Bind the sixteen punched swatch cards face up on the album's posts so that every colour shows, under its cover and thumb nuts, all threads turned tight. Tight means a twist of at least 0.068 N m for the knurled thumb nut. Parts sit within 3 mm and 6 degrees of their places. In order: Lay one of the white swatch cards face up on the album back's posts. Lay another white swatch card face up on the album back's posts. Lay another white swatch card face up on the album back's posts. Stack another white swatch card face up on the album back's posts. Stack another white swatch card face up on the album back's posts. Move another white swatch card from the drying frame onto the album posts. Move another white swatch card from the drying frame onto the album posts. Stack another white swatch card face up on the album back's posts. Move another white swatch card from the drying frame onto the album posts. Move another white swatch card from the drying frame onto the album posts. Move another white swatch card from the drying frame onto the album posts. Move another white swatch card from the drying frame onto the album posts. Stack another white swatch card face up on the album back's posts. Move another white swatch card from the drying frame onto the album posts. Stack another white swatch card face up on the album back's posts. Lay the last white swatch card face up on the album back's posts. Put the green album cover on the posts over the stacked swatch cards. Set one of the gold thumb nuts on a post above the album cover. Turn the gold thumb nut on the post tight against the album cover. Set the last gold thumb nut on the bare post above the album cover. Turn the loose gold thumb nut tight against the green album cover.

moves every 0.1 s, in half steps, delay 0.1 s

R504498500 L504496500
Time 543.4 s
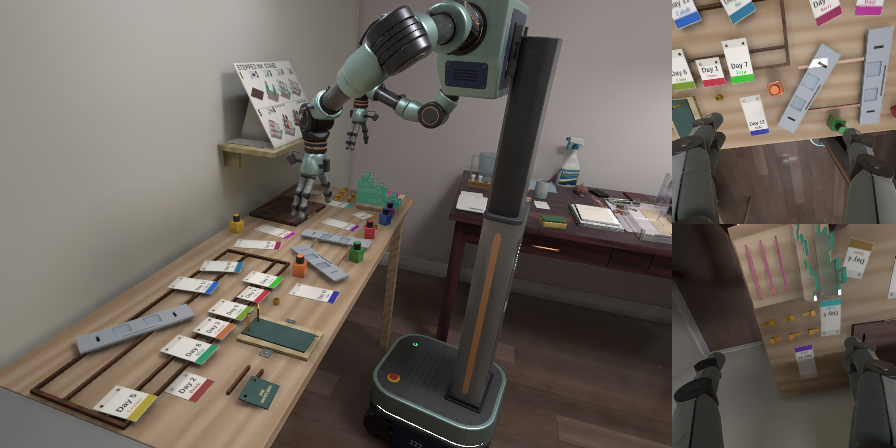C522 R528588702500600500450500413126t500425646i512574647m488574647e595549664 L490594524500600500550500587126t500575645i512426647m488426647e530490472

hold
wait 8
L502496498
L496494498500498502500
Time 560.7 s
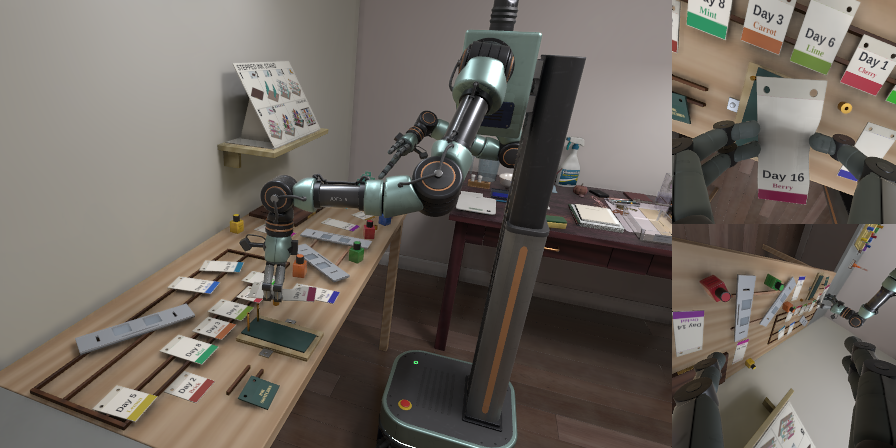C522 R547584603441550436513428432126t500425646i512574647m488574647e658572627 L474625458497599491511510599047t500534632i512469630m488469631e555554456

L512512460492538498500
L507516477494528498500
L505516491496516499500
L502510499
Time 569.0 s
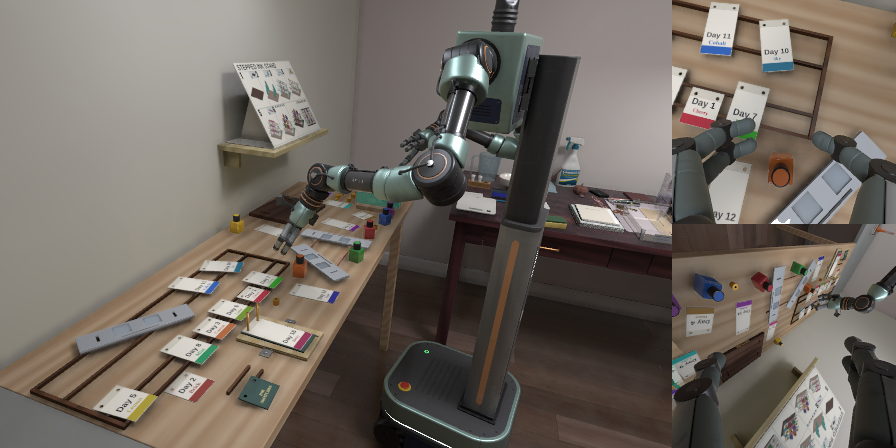C522 R569584636426550454495428431126t500425646i512574647m488574647e685572631 L469624537453588509520501598057t500537635i512463637m488464636e554556485

B498466425
B498469431
B499474441
B499479453
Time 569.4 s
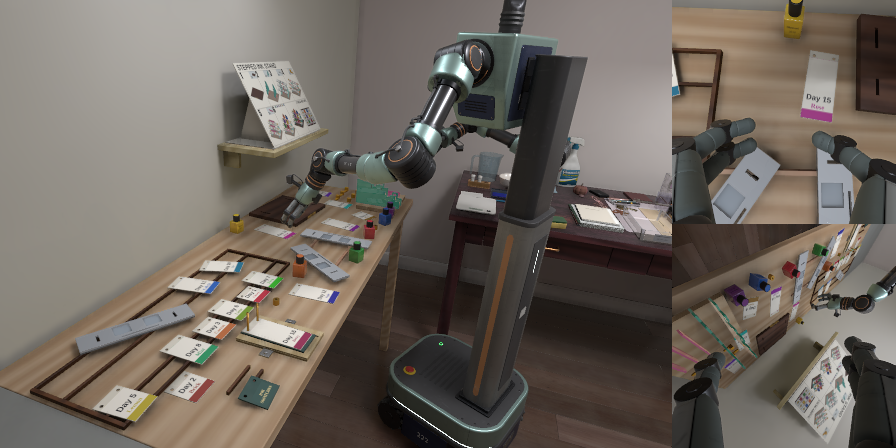C522 R591584658418549470481428433126t500425646i512574647m488574647e703572628 L473624581456588518539501592057t500537635i512463637m488464636e546556511

B500485465
B500491481
hold
hold
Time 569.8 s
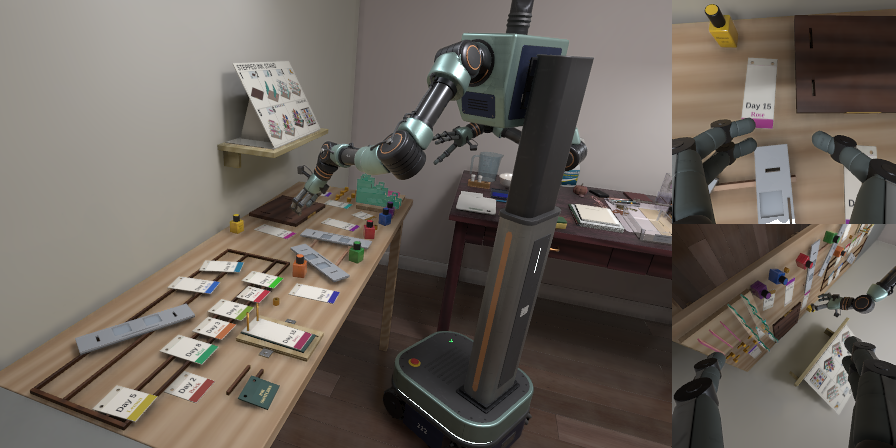C522 R602584665416549477475428435126t500425646i512574647m488574647e709572627 L478624598458588522547501588057t500537635i512463637m488464636e544556520

hold
hold
hold
hold
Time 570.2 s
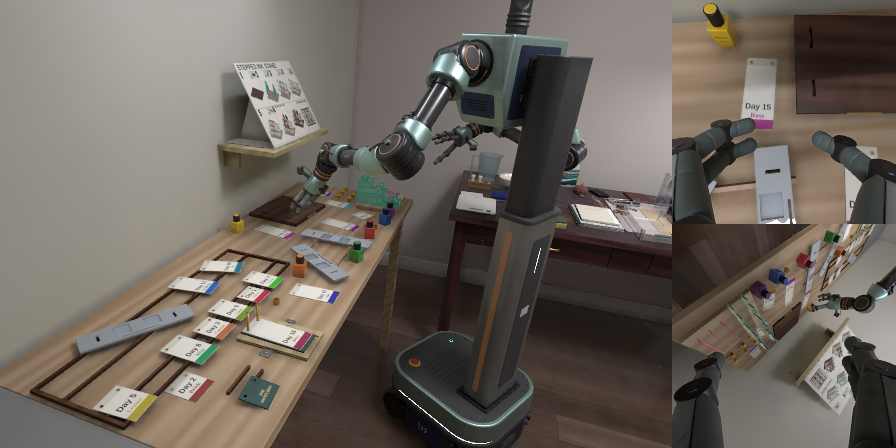C522 R601584664416550477475428435126t500425646i512574647m488574647e709572626 L477625597458588522547500588057t500537635i512463637m488464636e544556520

L473496499
L437496497
L410502497
L399514498
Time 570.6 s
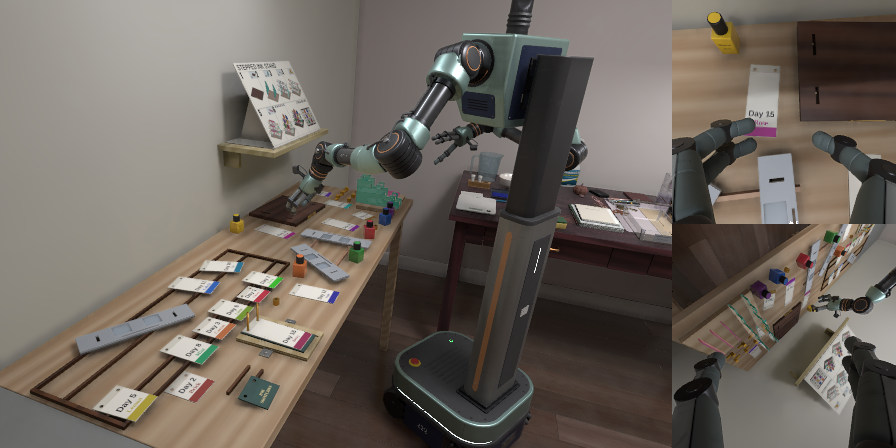C522 R602583664416550477475428435126t500425646i512574647m488574647e709572627 L469624597458588522547501588057t500538635i512463637m488464636e540556525

L418538498
L446560501
L475566501
L494552500
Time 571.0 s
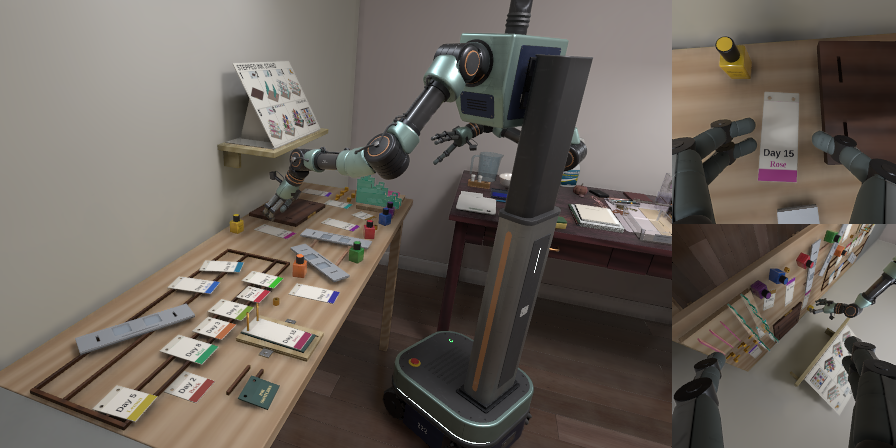C522 R601584665416550477475428435126t500425646i512574647m488574647e709572627 L453634597459588522547500588057t500538635i512463637m488464636e538562538

L503528497
L503510497
hold
hold
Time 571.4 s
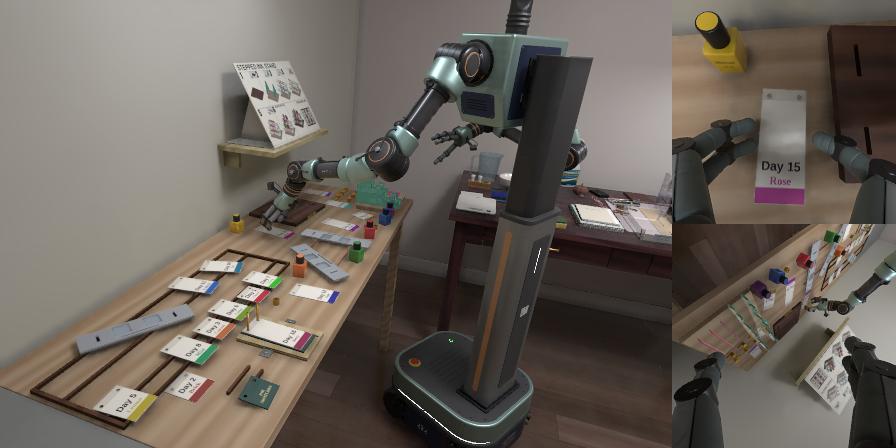C522 R602583665416550477475428435126t500425646i512574647m488574647e709572627 L453639597458588522547500588057t500538635i512463637m488464636e539564540

hold
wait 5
L501496498
hold
hold
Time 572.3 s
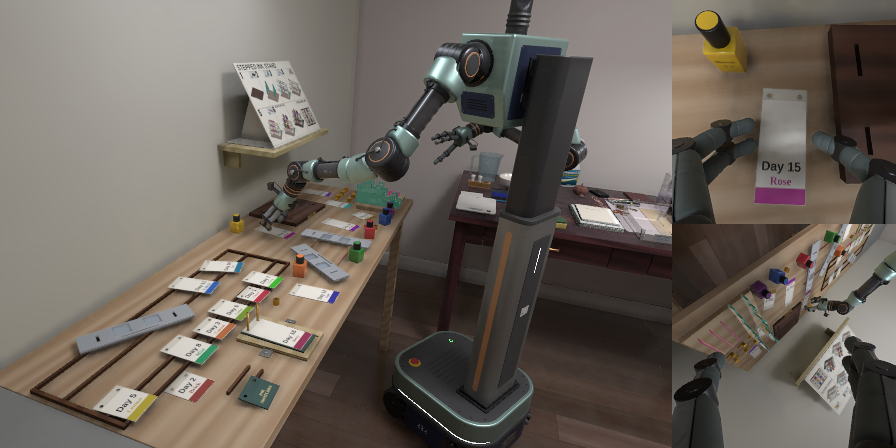C522 R601584665416550477475428435126t500425646i512574647m488574647e709572627 L453639597458588522547501588057t500538635i512463637m488464636e539564540

L502498499
L502500499499500498500
L500506500495500495500
L500514500489500491500
L499516502488500489500
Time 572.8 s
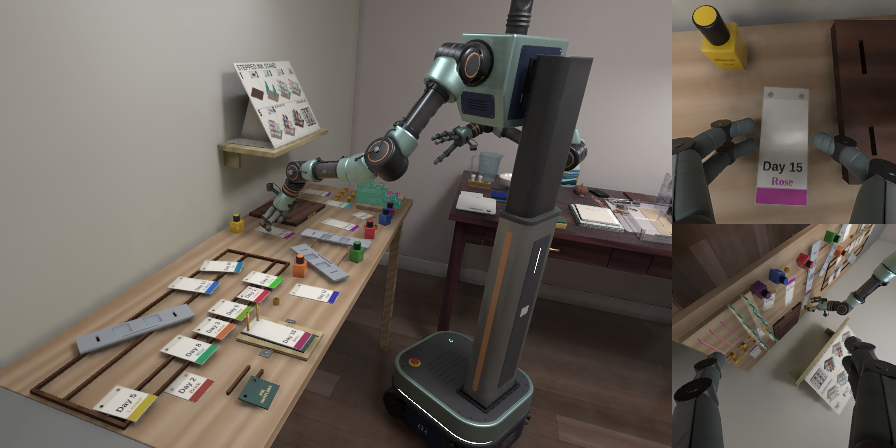C522 R602584664416550477475428435126t500425646i512574647m488574647e709572627 L452641597461590519547502588057t500538635i512463637m488464636e538564543

L498514501488500489500
L500512500490500486500
L500508500489500484500
L500506500491500484500
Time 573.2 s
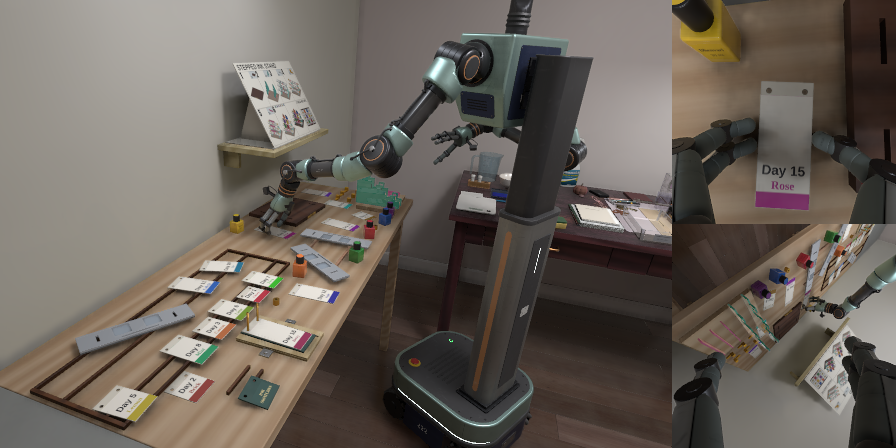C522 R602584665416550477475428435126t500425646i512574647m488574647e709572627 L452644597470595511547504588056t500537635i512463637m488464636e534564552

L502508499492500486500
L504508499495500491500m500499501
Lt500501501
L503506497t500499499i500504495m500504495
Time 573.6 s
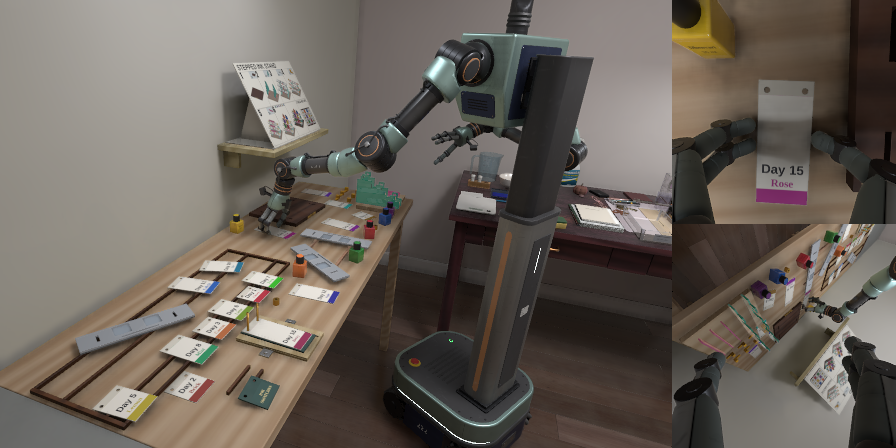C522 R602584665416550477475428435126t500425646i512574647m488574647e709572626 L452644597477597508548504588056t500536634i512463637m488463636e532563556

Lt500496495i500505494m500505495
Li500505495m500505495
Lt500497497
Lt500500502i500500501m500501500
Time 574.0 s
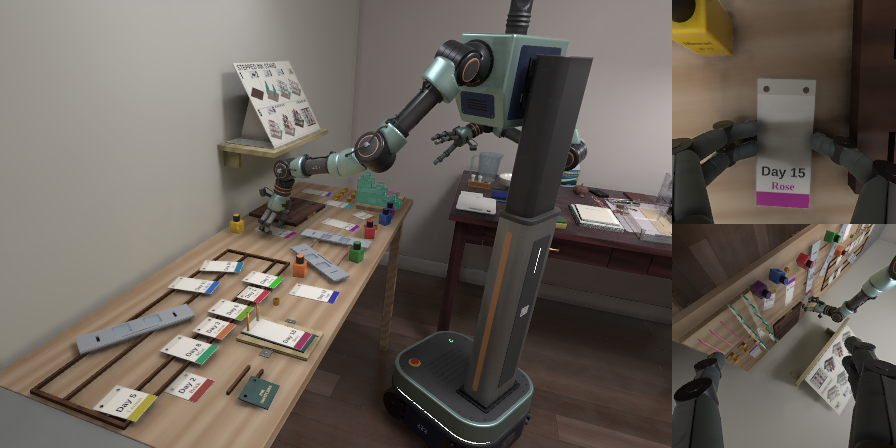C522 R601584665416550477475428435126t500425646i512574647m488574647e709572627 L452646597477597508548504588049t500534630i512469631m488467631e532563557

Lt500500504i500500501
hold
Lt500498500i500502499m500504499
hold
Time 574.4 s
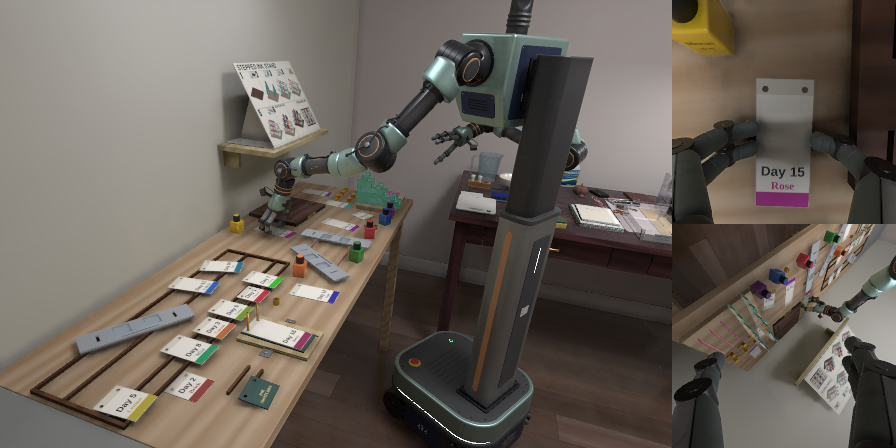C522 R602584665416550477475428435126t500425646i512574647m488574647e709572626 L452645597477597508548504588049t500534633i512469631m488467632e532563556

L501496498505500509500
L503488497509500518500t500498499i500501499
L505482496510500522500
L506480498510500522500
